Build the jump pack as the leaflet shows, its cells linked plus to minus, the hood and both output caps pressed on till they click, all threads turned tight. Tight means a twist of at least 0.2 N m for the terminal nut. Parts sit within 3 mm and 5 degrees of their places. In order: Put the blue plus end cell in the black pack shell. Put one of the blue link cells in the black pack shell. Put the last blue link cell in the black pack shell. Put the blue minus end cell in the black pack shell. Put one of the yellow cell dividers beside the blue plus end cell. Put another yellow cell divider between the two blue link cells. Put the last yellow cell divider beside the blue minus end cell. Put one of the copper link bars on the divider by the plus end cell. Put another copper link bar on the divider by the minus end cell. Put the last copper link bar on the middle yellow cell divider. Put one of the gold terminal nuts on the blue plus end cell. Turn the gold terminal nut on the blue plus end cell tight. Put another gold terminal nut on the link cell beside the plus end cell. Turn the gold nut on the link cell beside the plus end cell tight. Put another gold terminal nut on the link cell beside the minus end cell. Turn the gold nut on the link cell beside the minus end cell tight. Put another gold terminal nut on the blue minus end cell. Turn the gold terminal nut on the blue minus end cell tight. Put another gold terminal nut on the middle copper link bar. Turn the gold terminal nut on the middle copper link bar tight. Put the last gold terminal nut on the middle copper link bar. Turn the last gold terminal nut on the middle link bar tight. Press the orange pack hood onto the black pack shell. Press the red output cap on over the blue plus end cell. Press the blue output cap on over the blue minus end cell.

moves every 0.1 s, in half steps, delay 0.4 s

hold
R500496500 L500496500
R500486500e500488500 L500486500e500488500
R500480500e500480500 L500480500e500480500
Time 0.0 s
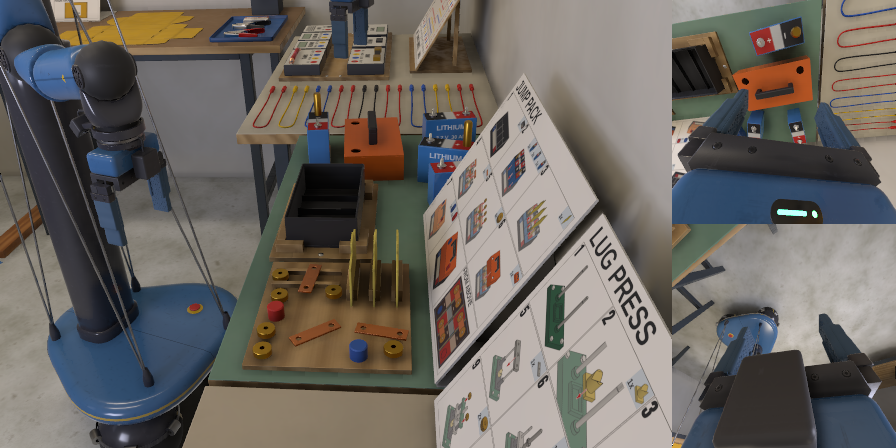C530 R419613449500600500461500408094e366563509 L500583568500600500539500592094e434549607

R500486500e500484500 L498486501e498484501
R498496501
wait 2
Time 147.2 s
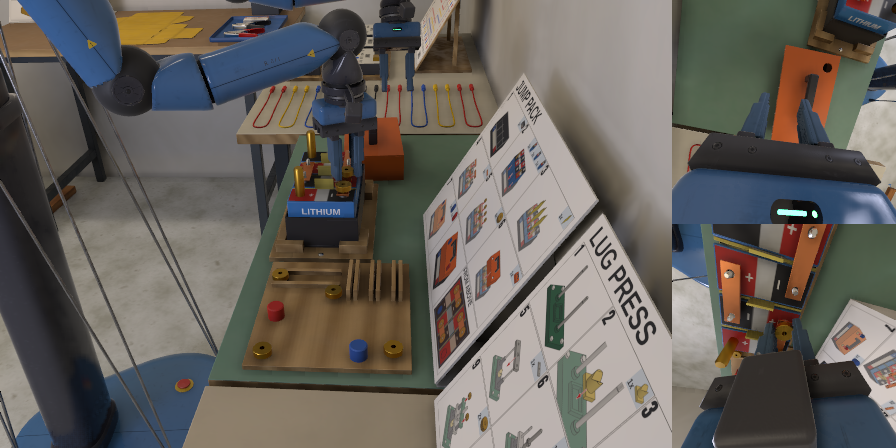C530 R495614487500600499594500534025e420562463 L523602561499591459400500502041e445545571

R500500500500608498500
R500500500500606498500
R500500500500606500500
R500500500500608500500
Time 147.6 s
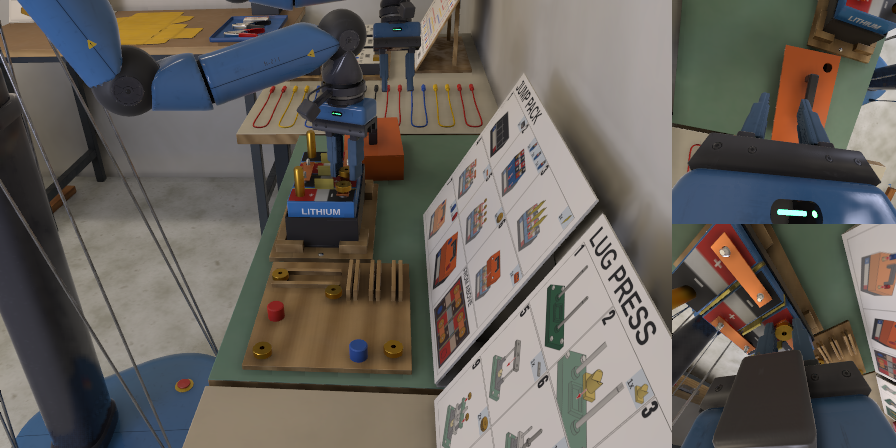C530 R495614487500600500584500446025e420562463 L523602561499591459400500502041e445545571

R500500500500608500500
R500500498500606500500
R500500498500608498500
R500500498500608498500
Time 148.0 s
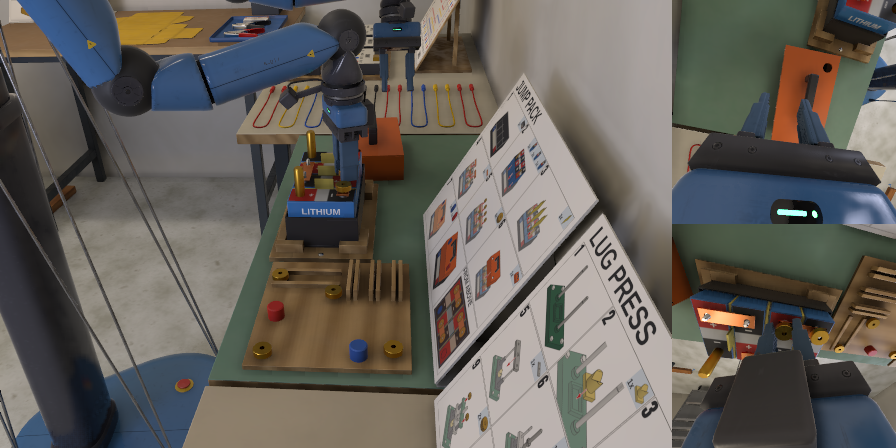C530 R495614488500600500518500402025e420562463 L523602561499591459400500502041e445545571

R500500498500608500500
R500500498500608500500
R500500498500608500500
R500500498500608500500
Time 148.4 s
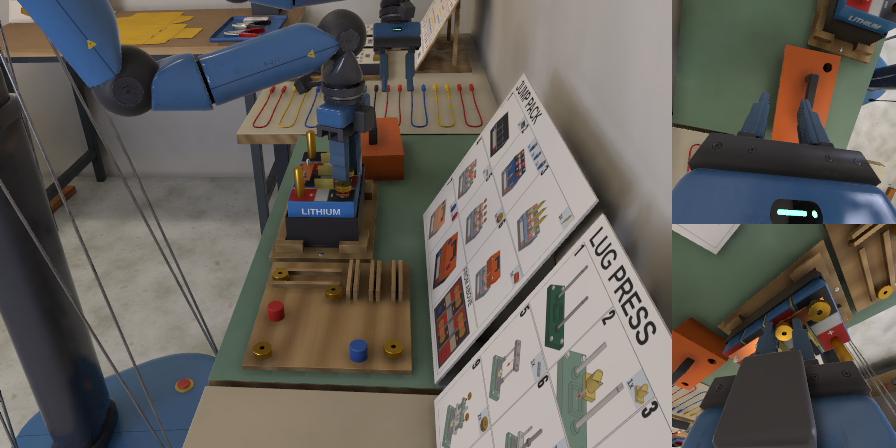C530 R495614488500600500441500420025e420562463 L523602562499591459400500502041e445545571

R500500498500608500500
R500500498500606500500
R500500498500606500500
R500500498498600500510
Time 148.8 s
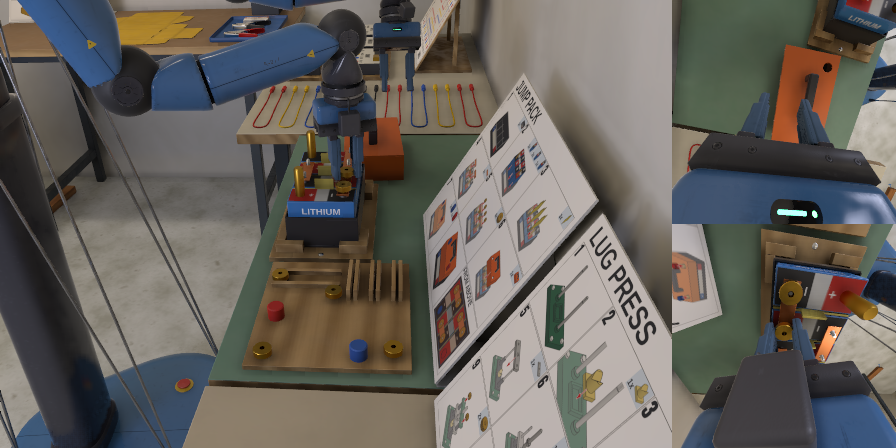C530 R495614488500600500401500488025e420562463 L523602562499591459400500502041e445545571

R500500498498562500508
R500500498500522500500
hold
R498498500500492498500
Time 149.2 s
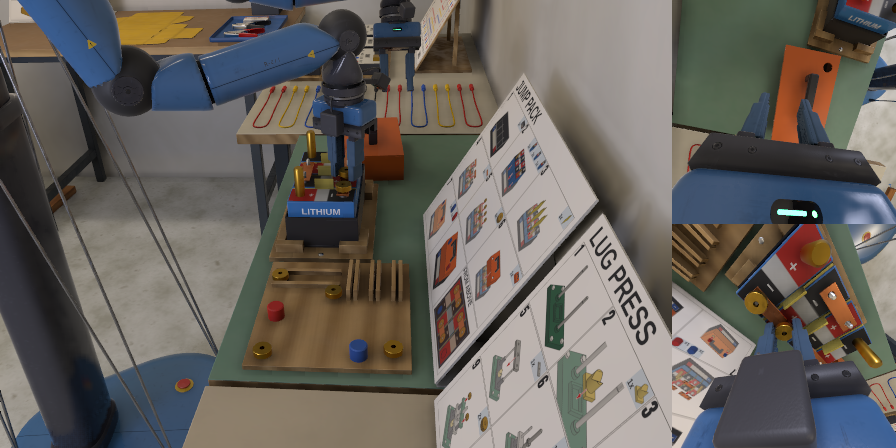C530 R495614488500600500423500564025e420562463 L523602562499591459400500502041e445545571

R498498502500454498500
R500500502500414500500
R500500500500396502500
R500498500500394500500
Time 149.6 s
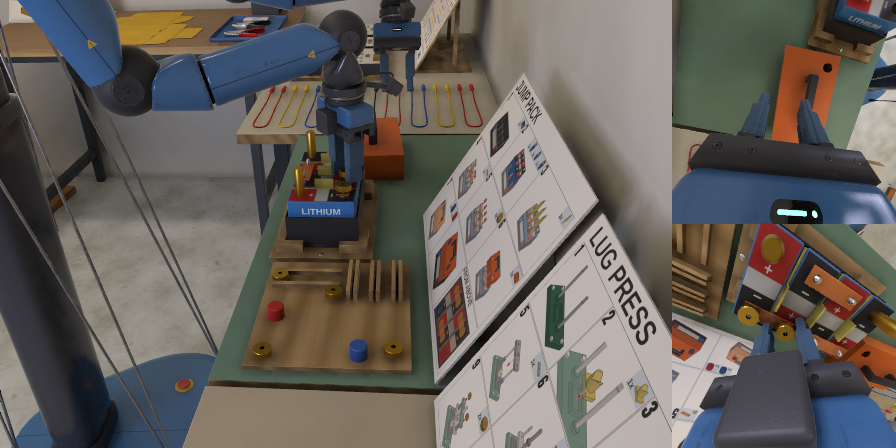C530 R496614487499600500444500583033e420562463 L523602561499591459400500502041e445545571

R500498500500394500500
R500500500500394500500
R500500500500392500500
R498500498500392500500
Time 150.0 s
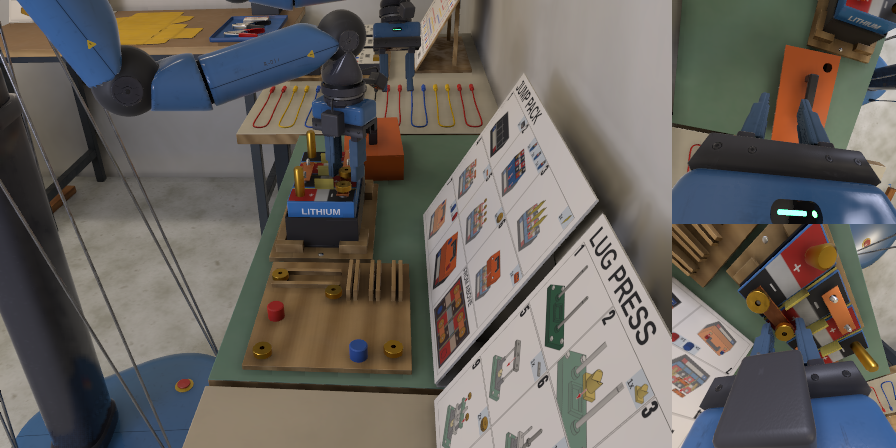C530 R495614487500600500414500551033e420562463 L523602561499591459400500502041e445545571

R500498500500394500500
R500498500500394502500
R500500500500394502500
R500500500500394500500
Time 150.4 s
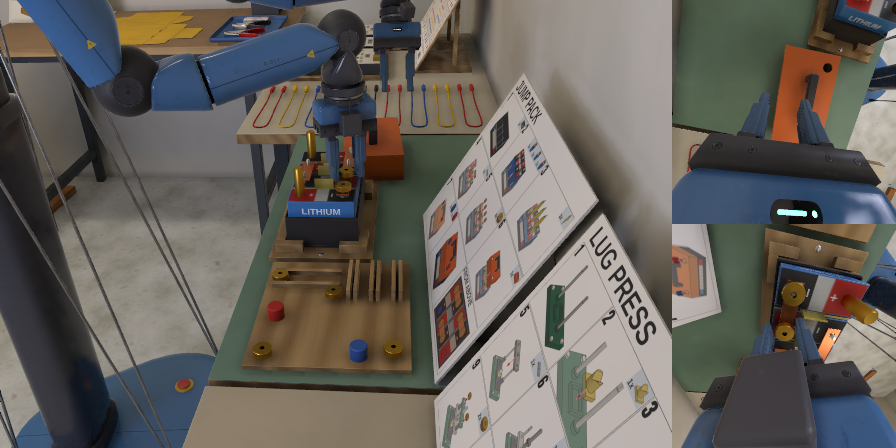C530 R496614487500600500407500463033e420562463 L523602561499591459400500502041e445545571

R500500500500392500500
R498500500500392500500
R498498500500394500500
R500498500500394500500
